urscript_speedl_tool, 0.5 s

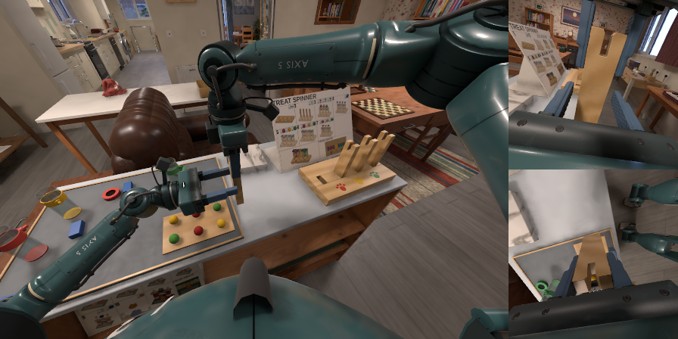R -50 268 307, 0 100 0, 30 0 -95, 44. L -64 315 303, 95 -2 33, 33 0 -95, 62. Base. Camera 1348, 0 67 74, 100 0 0

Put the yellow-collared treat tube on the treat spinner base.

speedl(in_tool([0.057, -0.008, 0.003, 0.00, 0.00, -0.02]), a=5) # right
rq_move(176) # right
speedl(in_tool([-0.013, -0.072, -0.223, 0.11, -0.53, -0.54]), a=5) # left
rq_move(110) # left
set_base([0.000, 0.000, 0.000])
